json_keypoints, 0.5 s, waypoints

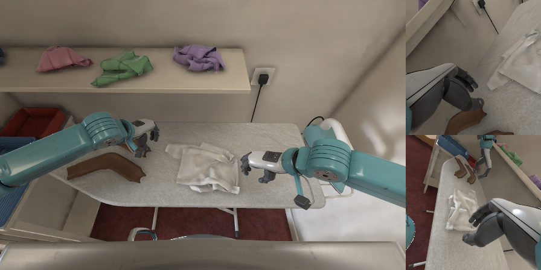R 315 -156 1012, 0 0 -100, 60 80 0, 31, tips 15 24 125, 21 70 126, 4 70 125. L 443 182 994, 0 0 -100, -93 36 0, 28, tips 15 -25 124, 21 -69 125, 4 -68 125. Base. Head 0 54. Camera 97 0 1527, 58 0 -81, 0 -100 0
{"right": {"points": [314.7, -155.9, 1132.3, 299.7, -176.4, 1012.3, 330.5, -135.6, 1012.4], "thumb": [15.0, 23.8, 124.6], "index": [21.1, 69.8, 125.6], "middle": [3.9, 69.9, 125.2]}, "left": {"points": [443.0, 181.9, 1114.5, 420.4, 191.0, 994.5, 465.2, 173.5, 994.4], "thumb": [15.1, -25.4, 124.4], "index": [21.2, -68.8, 125.5], "middle": [4.3, -68.3, 124.9]}, "base": [0.0, 0.0, 0.000], "head": [-0.001, 0.950]}

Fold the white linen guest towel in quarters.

{"right": {"points": [314.9, -155.8, 1132.3, 299.9, -176.2, 1012.3, 330.5, -135.5, 1012.4], "thumb": [14.8, 23.2, 124.7], "index": [21.1, 69.6, 125.5], "middle": [3.9, 70.3, 125.5]}, "left": {"points": [465.2, 157.5, 1071.1, 441.1, 159.8, 951.2, 489.1, 156.7, 951.1], "thumb": [15.1, -25.4, 124.5], "index": [21.2, -68.7, 125.5], "middle": [4.3, -68.2, 125.0]}, "base": [0.0, 0.2, 0.000]}
